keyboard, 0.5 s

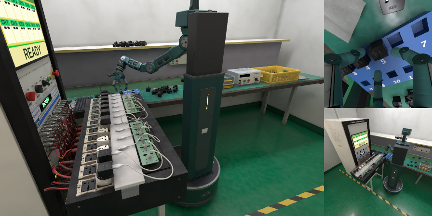R -361 454 1409, 2 100 -7, 68 3 73, 60, tips 0 -38 152, 33 19 153, -33 19 153. Base. Camera 540, -1 41 91, 100 2 0

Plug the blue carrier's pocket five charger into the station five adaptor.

> a2 f29 w1
